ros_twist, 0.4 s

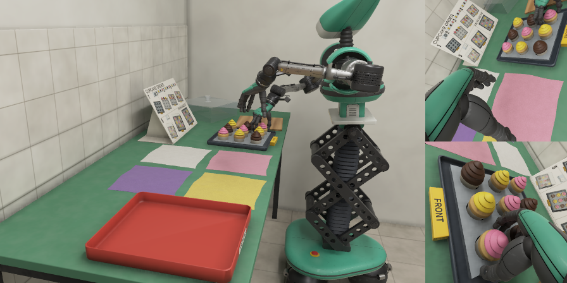R 402 -65 43, 0 -1 -100, 73 69 0, 72, tips 15 3 124, 24 90 126, 7 90 125, -10 40 66, -21 39 59. L 396 370 233, -1 1 -100, -70 72 1, 96, tips 15 12 123, 21 -106 124, 4 -106 125, -13 -107 122, -28 -104 102. Base. Camera 241 1885 585, 20 -93 -30, -98 -22 2

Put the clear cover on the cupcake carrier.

right_twist: {linear: {x: 0.001, y: 0.000, z: 0.112}, angular: {x: 0.00, y: 0.00, z: 0.00}}
right_gripper: {position: 0.072}
right_thumb: {thumb_x: 0.000, thumb_y: 0.000, thumb_z: 0.000}
right_index: {index_x: 0.000, index_y: 0.000, index_z: 0.000}
right_middle: {middle_x: 0.000, middle_y: 0.000, middle_z: 0.000}
right_ring: {ring_x: 0.000, ring_y: 0.000, ring_z: 0.000}
right_little: {little_x: 0.000, little_y: 0.000, little_z: 0.000}
left_twist: {linear: {x: 0.000, y: 0.000, z: 0.000}, angular: {x: 0.00, y: 0.00, z: 0.00}}
left_gripper: {position: 0.096}
left_thumb: {thumb_x: 0.000, thumb_y: 0.000, thumb_z: 0.000}
left_index: {index_x: 0.000, index_y: 0.000, index_z: 0.000}
left_middle: {middle_x: 0.000, middle_y: 0.000, middle_z: 0.000}
left_ring: {ring_x: 0.000, ring_y: 0.000, ring_z: 0.000}
left_little: {little_x: 0.000, little_y: 0.000, little_z: 0.000}
cmd_vel: {linear: {x: 0.000, y: 0.000}, angular: {z: 0.000}}
